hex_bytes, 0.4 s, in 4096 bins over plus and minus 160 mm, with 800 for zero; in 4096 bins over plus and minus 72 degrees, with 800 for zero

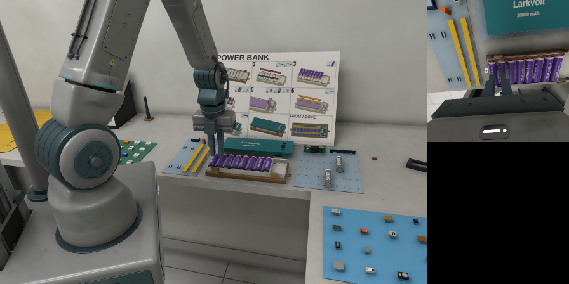R -25 446 808, 0 100 0, 96 0 -29, 13. Base. Camera 501, -4 46 89, 100 8 0

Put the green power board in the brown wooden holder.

931A6B797800800800E2C800800800
